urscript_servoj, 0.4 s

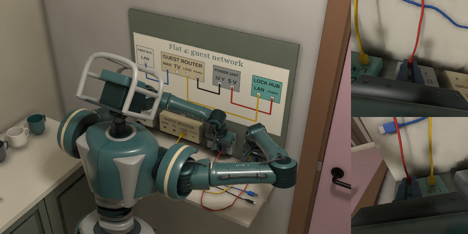R joints 102 66 -112 110 -103 66 -134, 487 -323 83, 31 -1 -95, -1 100 -1, 11. L joints 95 -15 -104 64 -96 76 -99, 488 -153 83, 29 1 -96, 1 100 1, 11. Torso joints 448. Base. Camera -884 -794 1284, 70 44 -56, 52 -85 -2
servoj([1.7825, 1.1544, -1.9494, 1.9120, -1.7927, 1.1449, -2.3391]) # right
rq_move(228) # right
servoj([1.6599, -0.2685, -1.8202, 1.1138, -1.6729, 1.3198, -1.7301]) # left
rq_move(228) # left
set_torso([0.448])
set_base([0.000, 0.000, 0.0000])

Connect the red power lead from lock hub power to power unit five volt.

servoj([1.7974, 1.1263, -1.9671, 1.8718, -1.7711, 1.1323, -2.3549]) # right
rq_move(255) # right
servoj([1.6525, -0.2818, -1.8175, 1.0580, -1.6672, 1.3179, -1.7724]) # left
rq_move(255) # left
set_torso([0.446])
set_base([0.000, 0.000, -0.0001])
